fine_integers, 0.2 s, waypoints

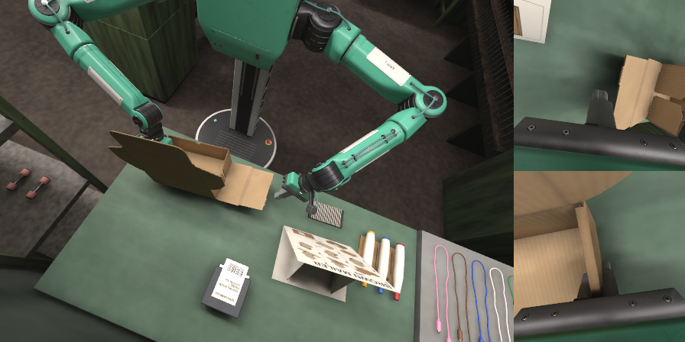R 567 -117 24, 30 23 -93, 5 -97 -22, 9. L 537 339 104, 21 -46 -86, 5 -87 48, 0. Base. Camera 866 256 864, -46 -3 -89, -35 92 15
56671,-11724,2422,-28785,-223,-4532,883,53704,33928,10380,26281,1359,2695,0,0,0,0

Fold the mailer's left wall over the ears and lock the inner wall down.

56698,-11925,2030,-28363,14,-4434,410,53735,32166,10041,26087,1407,2605,0,2,11,2
